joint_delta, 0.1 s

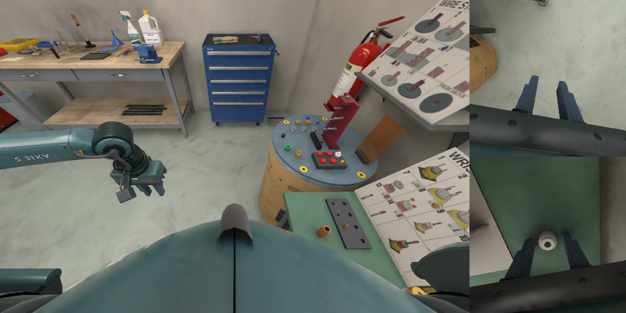R joints 28 92 -115 50 -3 41 -89, 53 -758 16, 1 -2 -100, 1 -100 2, 44. L joints 93 64 -108 129 -99 77 -114, 341 242 168, 0 0 -100, -1 100 0, 30. Torso joints 449. Base. Head 0 49. Camera 108 0 594, 66 0 -75, 0 -100 0

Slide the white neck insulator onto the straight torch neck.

R497494497495509498497500 B500500500 E500500
